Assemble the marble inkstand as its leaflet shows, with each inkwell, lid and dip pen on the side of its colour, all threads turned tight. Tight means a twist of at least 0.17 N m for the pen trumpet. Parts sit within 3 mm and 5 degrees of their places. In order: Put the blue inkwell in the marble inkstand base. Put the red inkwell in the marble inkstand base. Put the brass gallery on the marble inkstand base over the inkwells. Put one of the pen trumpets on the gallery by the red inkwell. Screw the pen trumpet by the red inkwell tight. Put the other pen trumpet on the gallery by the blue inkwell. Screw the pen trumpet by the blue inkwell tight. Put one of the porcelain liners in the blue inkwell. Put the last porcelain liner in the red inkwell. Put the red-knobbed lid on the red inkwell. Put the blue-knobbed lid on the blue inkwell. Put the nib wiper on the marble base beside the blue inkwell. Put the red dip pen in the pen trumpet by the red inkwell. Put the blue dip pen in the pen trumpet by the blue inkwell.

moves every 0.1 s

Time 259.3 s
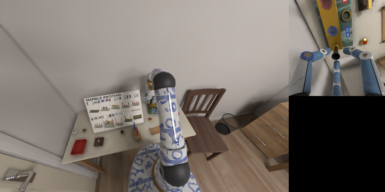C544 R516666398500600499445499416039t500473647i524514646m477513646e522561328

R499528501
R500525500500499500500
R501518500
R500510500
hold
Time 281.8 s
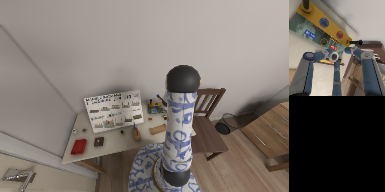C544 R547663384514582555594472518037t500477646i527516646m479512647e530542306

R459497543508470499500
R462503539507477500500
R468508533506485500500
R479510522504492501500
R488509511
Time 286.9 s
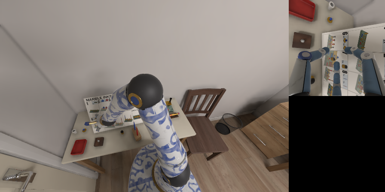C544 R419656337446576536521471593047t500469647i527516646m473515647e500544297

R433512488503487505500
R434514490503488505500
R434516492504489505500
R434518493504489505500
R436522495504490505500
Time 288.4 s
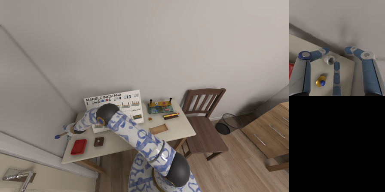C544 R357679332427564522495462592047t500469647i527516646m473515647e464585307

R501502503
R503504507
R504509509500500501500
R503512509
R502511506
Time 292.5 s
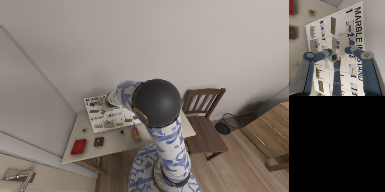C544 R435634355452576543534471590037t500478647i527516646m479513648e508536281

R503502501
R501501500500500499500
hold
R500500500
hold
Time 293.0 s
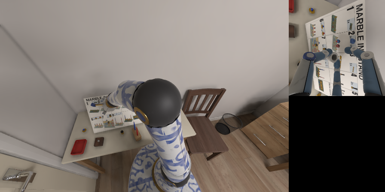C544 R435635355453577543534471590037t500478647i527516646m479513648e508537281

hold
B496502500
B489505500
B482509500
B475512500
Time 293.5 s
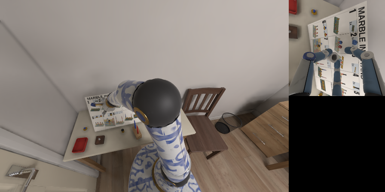C544 R435635355453577543534471590037t500478647i527516646m479513648e508537279

B469516500
B464518500
B460520500
B456522500
B455522501
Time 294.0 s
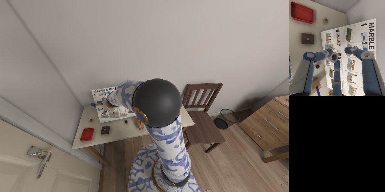C544 R435635355453577543534471589037t500478647i527516646m479513648e508537281

B455522501
B458521500
B460520500
B465517500
B470515500
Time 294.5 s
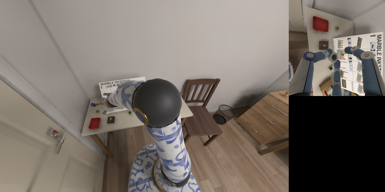C544 R436635356453577543534470589037t500478647i527516646m479513648e508537281

B476512500
B484508501
B492504501
hold
hold
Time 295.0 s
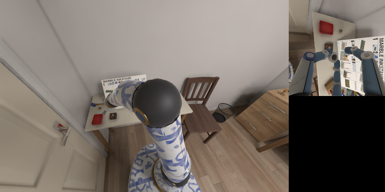C544 R436635355453577543534471589037t500478647i527516646m479513648e508537281

hold
hold
R505498504500501500500
R512496509500503500500
R524495520500505499500
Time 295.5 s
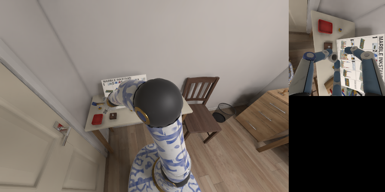C544 R437634357453577544535471589037t500478647i527516646m479513648e509536280

R536495530500508498500
R546497538499510498500
R550499541500511498500
R553502543500511498500
R552503543501511498500
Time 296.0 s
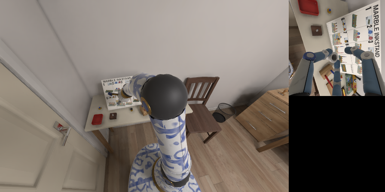C544 R461633377464579550549470582037t500478647i527516646m479513648e512536285

R552505542501512499500
R552505542502512499500
R553506543502512499500
R552506543502511499500
R552508542502511499500
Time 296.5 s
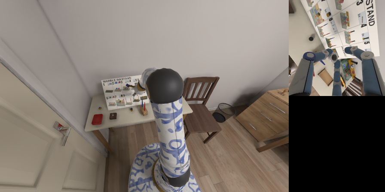C544 R489636400477578558564468569037t500478647i527516646m479513648e515540298

R552508541503511499500
R552509543504512500500e508515530
R553509544504512500500
R552511543504511500500
R552511543505511500500
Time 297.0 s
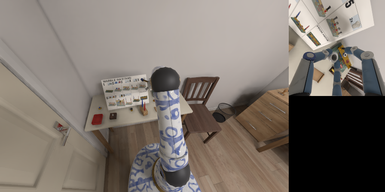C544 R518641423490575565577464553037t500478647i527516646m479513648e520549314

R551512542505511500500
R549513541505511501500
R549516541505510501500
R548518541506510501500
R546522541506510501500
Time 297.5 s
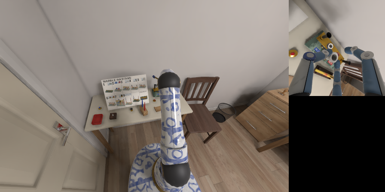C544 R543648443501570571585462536037t500478647i527516646m479513648e529564332

R544525538506509501500
R537530533505507501500
R528531525504505501500
R515524515503502500500
R506516508
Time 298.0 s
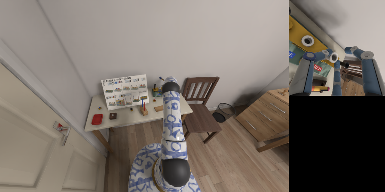C544 R563664460509565575590462522037t500478647i527516646m479513648e537585343

R501507503
R499502501501500500500
hold
hold
R499499500
hold
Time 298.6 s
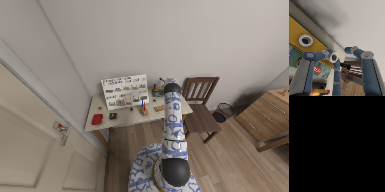C544 R564666461509564576590462521037t500478647i527516646m479513648e539586344

hold
hold
R499501501
R499502501500500499500
R499503500501500499500
R499505500501500499500
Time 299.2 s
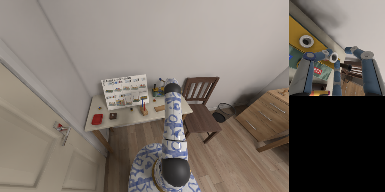C544 R563667461510564576590461521037t500478647i527516646m479513648e540587344

R500506500
R499509501500500499500
R500513500
R500515500
R500512500
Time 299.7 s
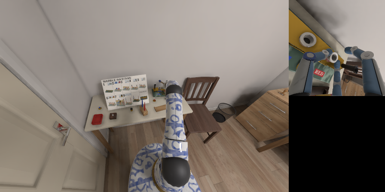C544 R563673461511563577589460521037t500478647i527516646m479513648e542590345

R500508500
hold
hold
hold
Rt500499500m501499500
Rt500501500m501500500
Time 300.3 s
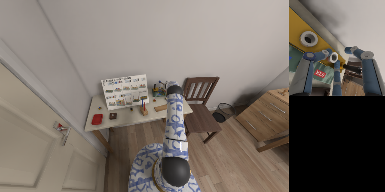C544 R563674461511563577589460521037t500477647i527516646m479513648e544591345

Rt500499500i501501500m499500500
Rt500499500i502501500m498500500
Rt500498500i503502500m498500500
Rt500497500i503502500m497501500
Ri502501500
Rt500496500i499500500m496502499
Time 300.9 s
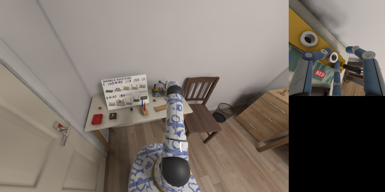C544 R563674461511563577589460521044t500474647i531518647m476515648e544591345

Ri498498500m498501499
Ri496498500m499500499
R500499500t500498500i496498500
R500497500i497498500
R498487498500500499500
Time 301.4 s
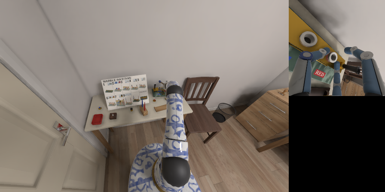C544 R563674461511563577589460521045t500471647i527515647m474515647e544591345

R495472494500500498500
R491467483499500497500
R482474467498500495500e508454478
R474487453498499495500e527455472
R466498443498496496500e530463471
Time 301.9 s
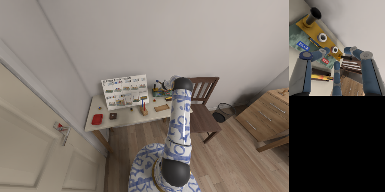C544 R554662446515564576585453523044t500470647i526515647m474515647e546573336

R462508442498494498500e526476476
R462517442498492502500e527486481
R468525448499492505500e530499488
R474531457500492507500e533513495
R480531470500494507500e532520500
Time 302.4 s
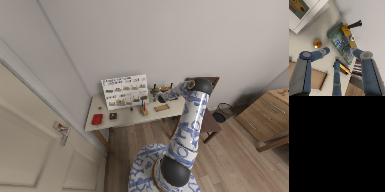C544 R537672419502565576584458534044t500470647i526515647m474515647e561567327

R489523484500496506500e525520502
R496514493500497504500e516514501
R499507497
hold
hold
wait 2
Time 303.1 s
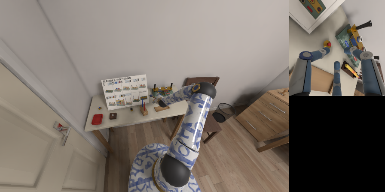C544 R535677416496564576585461537044t500470647i526515647m474515647e569573328

hold
hold
R499501500
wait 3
R497502503t500506500i496498500m505497500
R494505508
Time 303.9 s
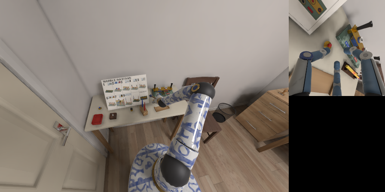C544 R534678417496564576585462537040t500473647i524514647m476514647e568574329

R490509513t500506500i496498500m505497500
R487511516500500501500t500505500i496498500m505497500
R488514514i496498500
R491516511t500504499i495497499m505497498
R495512506t500501500i498499500m501499500
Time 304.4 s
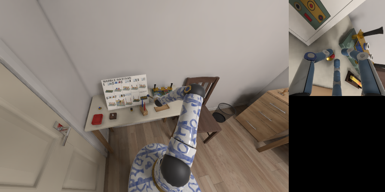C544 R528686424496565576585462537025t500480647i518511646m483510646e564581335

R498508501
R500503499t500499500
hold
R500500500
hold
Rt500504501m504498500
hold
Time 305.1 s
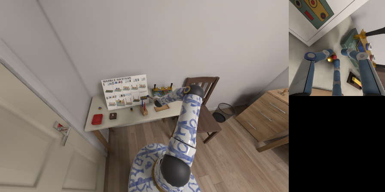C544 R528687424496564576585462537024t500481647i518511646m483510647e564584336

Rt500505501
Rt500507499m504498500
Rm504497500
Rm504497499
Rt500504499m505496499
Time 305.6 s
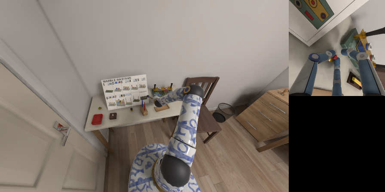C544 R528687424496564576585462537018t500487647i518511647m487508648e564584336

Rt500505499m505495498
Rt500507498
Rt500507497m506493496
Rt500507496m506492496
Rm505491496
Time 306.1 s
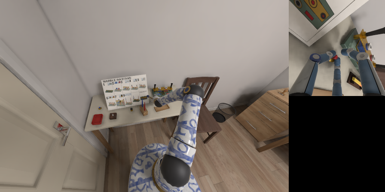C544 R528687424496564576585462537016t500488647i518511647m487509648e564584336

hold
R500499500
R500494500
R501486501500501500500
R506475507500502500500
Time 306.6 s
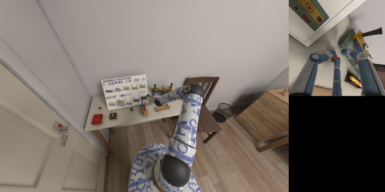C544 R529683424496564576585462536017t500488647i518511647m487508648e563581335

R513465514500503500500
R522463523499505500500
R530467531499506500500
R535474538500506499500
R539480541500506499500
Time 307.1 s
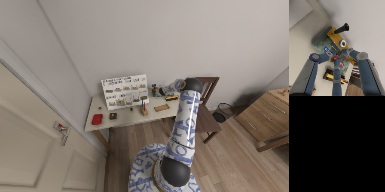C544 R543667440503565576588462528017t500488647i518511647m487508648e556571333

R540486542500506499500
R539491542501506499500
R535498538
R528504531501503499500
R518508520
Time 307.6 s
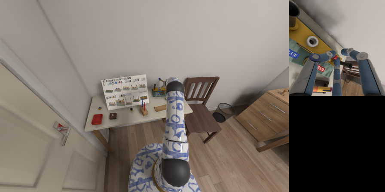C544 R561665459509565576590462522017t500488647i518511647m487508648e541582342

R508509510
R504506503
hold
hold
hold
hold
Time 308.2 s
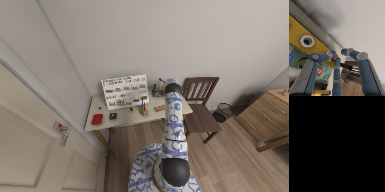C544 R563667461510564576590461521017t500488647i518511647m487508648e541587344

R501502500501500499500
R501504499502500497500
R501506499503500495500
R500505499504500495500
R500505500503500497500e525505497
